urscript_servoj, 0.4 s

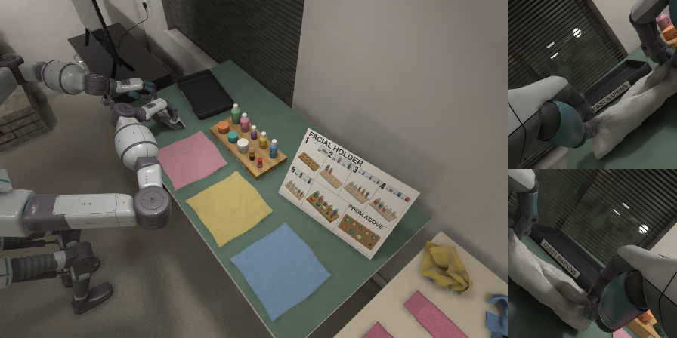R joints 111 33 -81 117 19 -81 73, 793 29 68, 42 0 -91, 90 17 41, 0, tips 22 49 152, 26 68 154, 5 65 154. L joints 105 65 -75 124 25 -57 63, 778 229 61, 43 0 -90, -89 18 -42, 0, tips 23 -69 148, 31 -88 154, 5 -87 153. Torso joints 281. Base. Camera 469 -1043 1054, 36 48 -80, 79 -61 -1
servoj([1.9429, 0.5755, -1.4210, 2.0391, 0.3381, -1.4068, 1.2752]) # right
rq_move(255) # right
set_thumb([0.022, 0.049, 0.152]) # right
set_index([0.026, 0.068, 0.154]) # right
set_middle([0.005, 0.065, 0.154]) # right
servoj([1.8275, 1.1270, -1.3072, 2.1690, 0.4387, -0.9982, 1.1026]) # left
rq_move(255) # left
set_thumb([0.023, -0.069, 0.148]) # left
set_index([0.031, -0.088, 0.154]) # left
set_middle([0.005, -0.087, 0.153]) # left
set_torso([0.281])
set_base([0.000, 0.000, 0.0000])

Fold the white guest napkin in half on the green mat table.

servoj([1.9118, 0.5927, -1.4457, 2.1443, 0.2904, -1.4809, 1.3260]) # right
set_thumb([0.025, 0.073, 0.142]) # right
set_index([0.029, 0.048, 0.146]) # right
set_middle([0.006, 0.057, 0.150]) # right
servoj([1.7749, 1.1882, -1.3163, 2.2777, 0.3650, -1.0222, 1.1691]) # left
set_thumb([0.025, -0.084, 0.141]) # left
set_index([0.030, -0.070, 0.149]) # left
set_middle([0.006, -0.083, 0.152]) # left
set_base([0.000, 0.000, 0.0001])
